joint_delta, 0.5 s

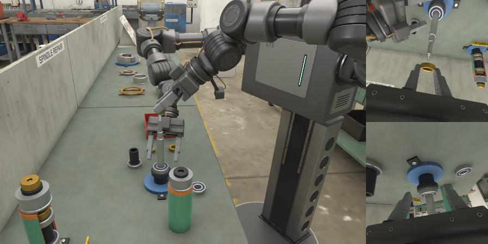R joints 90 30 -106 112 -33 -25 108, 571 -42 892, 45 54 -71, -77 63 0, 71. L joints 114 18 -100 108 -53 -15 142, 592 -11 1077, 55 -45 -70, 63 78 0, 30. Torso joints 679. Base. Camera 909 569 1353, -50 -75 -44, -84 55 2

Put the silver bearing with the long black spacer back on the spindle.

R491549476573471359626500 L501499500501499499502470 B500500500
